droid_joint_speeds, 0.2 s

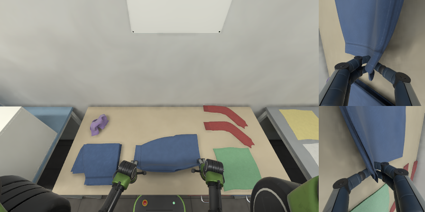R joints 15 -27 107 -1 -84 -15, 344 -270 836, 59 0 -81, 81 0 59, 0, tips 0 -7 140, 12 9 145, -12 11 145. L joints -18 -27 106 1 -84 18, 332 161 826, 58 0 -82, -82 0 -58, 0, tips 0 8 142, 12 -10 145, -12 -8 144. Torso joints 761. Base. Head 0 52. Camera 106 0 1761, 62 0 -78, 0 -100 0

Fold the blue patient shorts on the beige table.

[-0.08, 0.10, -0.11, -0.10, -0.25, 0.09, 1.00, 0.000, 0.000, 0.000, 0.000, 0.000, 0.000, 0.000, 0.000, 0.000, 0.03, 0.05, -0.07, 0.05, -0.17, -0.03, 1.00, 0.000, 0.000, 0.000, 0.000, 0.000, 0.000, 0.000, 0.000, 0.000, 0.000, 0.000, 0.000, 0.00, 0.00, 0.00]
